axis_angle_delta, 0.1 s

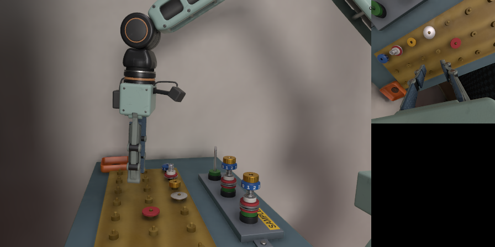R 556 -209 929, 5 -3 -100, 20 98 -2, 48. Base. Camera 568 377 1125, -19 -97 -17, -98 20 1

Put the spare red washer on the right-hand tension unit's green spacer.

position: -1.2 5.0 -0.1; rotation: 0.13 0.18 0.97 6.7
base: 0.0 0.0 0.0
